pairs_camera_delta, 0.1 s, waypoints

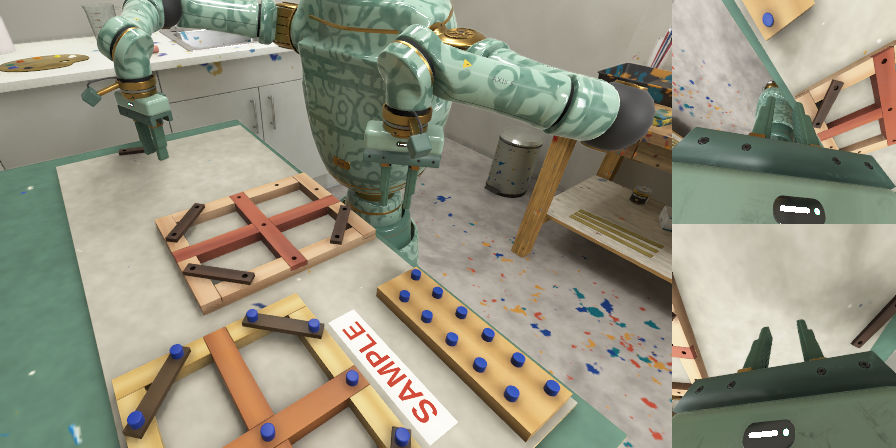R -383 -155 824, -2 81 59, -82 -35 45, 36. L 97 -41 630, -1 80 60, -99 -11 13, 25. Base. Camera 454, 1 -80 -60

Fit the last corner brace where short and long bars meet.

R: position x=-19 y=-22 z=+28 rotation rx=+0.3 ry=+6.6 rz=+5.4 | L: position x=+0 y=+0 z=+0 rotation rx=-0.3 ry=-0.5 rz=-0.5 | base forward=+0 left=+0 turn_left=+0.0
